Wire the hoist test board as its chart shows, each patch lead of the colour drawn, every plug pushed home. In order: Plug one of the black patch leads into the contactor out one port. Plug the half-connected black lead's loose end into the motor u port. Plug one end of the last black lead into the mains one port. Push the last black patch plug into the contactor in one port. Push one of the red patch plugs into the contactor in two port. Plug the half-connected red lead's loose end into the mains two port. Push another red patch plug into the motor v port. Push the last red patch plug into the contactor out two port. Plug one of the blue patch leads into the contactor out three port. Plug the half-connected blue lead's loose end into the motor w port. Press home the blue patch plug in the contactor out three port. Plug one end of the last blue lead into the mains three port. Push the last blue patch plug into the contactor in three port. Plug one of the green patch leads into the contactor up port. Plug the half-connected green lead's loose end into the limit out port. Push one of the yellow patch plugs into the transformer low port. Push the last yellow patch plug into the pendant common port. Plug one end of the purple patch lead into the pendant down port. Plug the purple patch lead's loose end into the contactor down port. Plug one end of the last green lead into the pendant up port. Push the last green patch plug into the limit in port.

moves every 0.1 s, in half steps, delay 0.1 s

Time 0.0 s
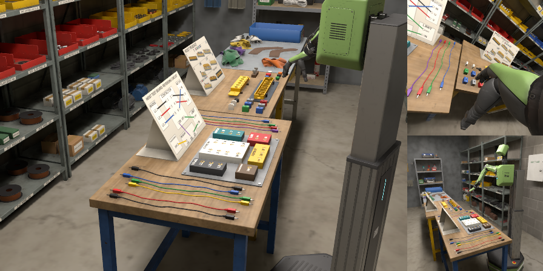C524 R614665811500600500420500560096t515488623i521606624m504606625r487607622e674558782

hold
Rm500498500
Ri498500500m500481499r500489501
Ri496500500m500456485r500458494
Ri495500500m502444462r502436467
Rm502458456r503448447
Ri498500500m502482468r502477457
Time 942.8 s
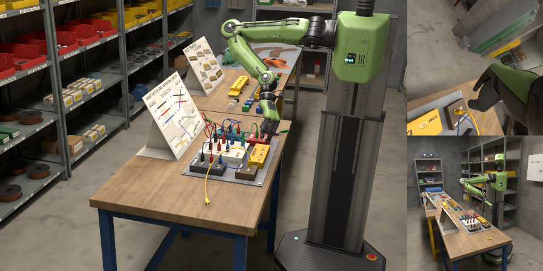C524 R561682663472595487529495405013t515527624i515567625m507543574r490540566e531597744

R471492478495528482500
R462492477491530484500
R460492477490530486500
R457494478489530488500
R457494478488530489500
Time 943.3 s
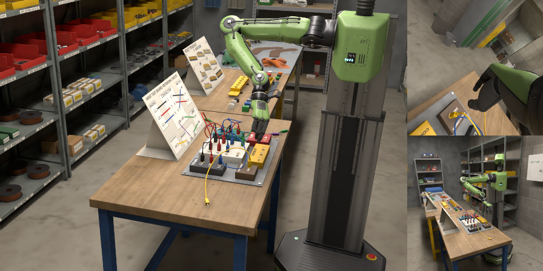C524 R552680657483598486502486401013t515527624i515567625m507543574r490540566e531596743

R456494480486532488500
R456494482486532488500
R456496487486530488500
R459496486485528490500
R463498490487526491500
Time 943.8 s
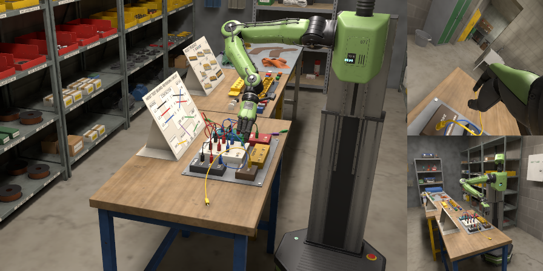C524 R541679652489597478473476407013t515527624i515567625m507543574r490540566e534603748

R471500493488522492500
R477500494490516493500
R483500496493510496500
R492500497497506498500
hold
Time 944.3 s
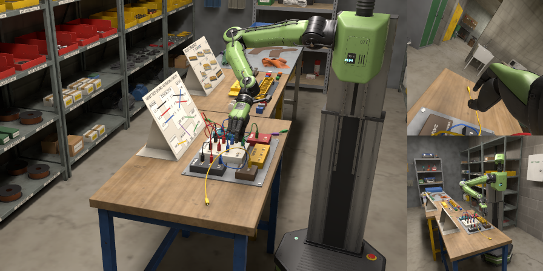C524 R536679651491596472460471413013t515527624i515567625m507543574r490540566e536609751

hold
hold
B502500505
B506500519
B511500537
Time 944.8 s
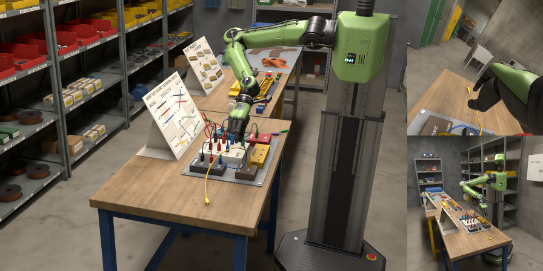C524 R537679648491596472461471413013t515527624i515567625m507543574r490540566e535609748

B514501548
B514501546
B510500531
hold
hold
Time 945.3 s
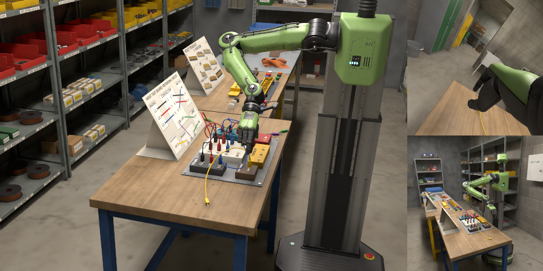C524 R544680627495596472473471408013t515527624i515567625m507543574r490540566e530609727

hold
hold
hold
hold
hold
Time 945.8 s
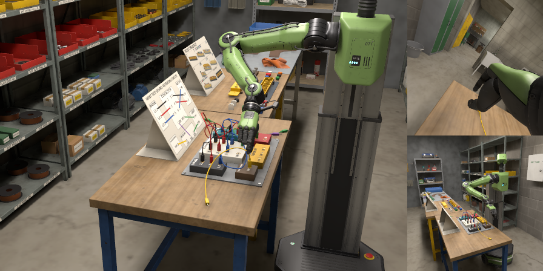C524 R544679628495596471472471408013t515527624i515567625m507543574r490540566e530609728

hold
hold
hold
R499500499498504496500
R497500500498510493500
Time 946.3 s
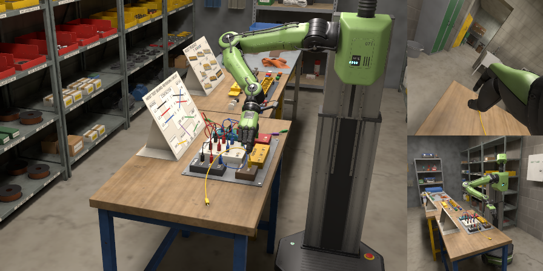C524 R544679628495596471471471409013t515527624i515567625m507543574r490540566e530609728

R496500502497514489500
R496500499495516487500
R493498499495520487500
R493496499494522486500
R494494497494522486500
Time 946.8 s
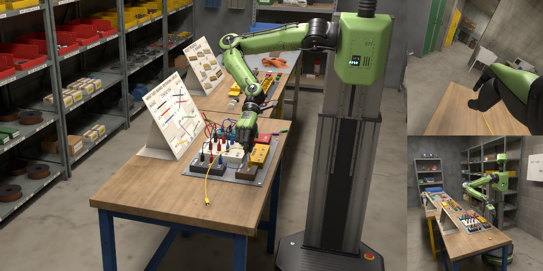C524 R542679628501595467454472416013t515527624i515567625m507543574r490540566e531612729

R493492499494522486500
R493490499495522487500
R493488499495522487500
R493486499494524489500
R492484500494524489500
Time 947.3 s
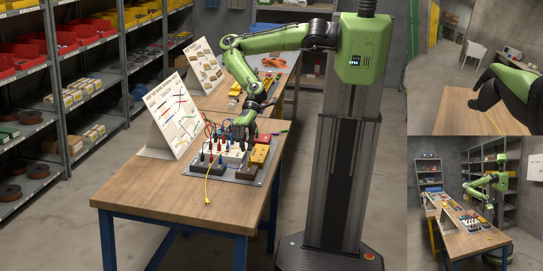C524 R541676627505592462434474429013t515527624i515567625m507543574r490540566e531612729

R489486498492524490500
R481490497491522489500
R474496496490522488500
R466502493490520488500
R460508491488520486500
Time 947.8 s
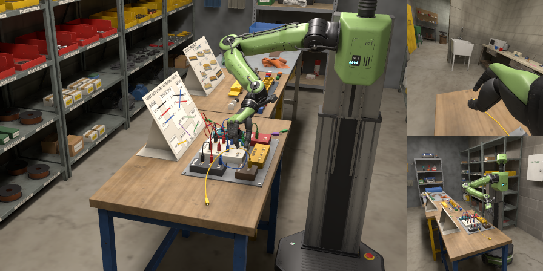C524 R535674626506588453419477446013t515527624i515567625m507543574r490540566e531613729

R453512490487518485500
R448520488487518485500
R444526490484516485500e519548512
R440534492482516484500
R439540499482514484500
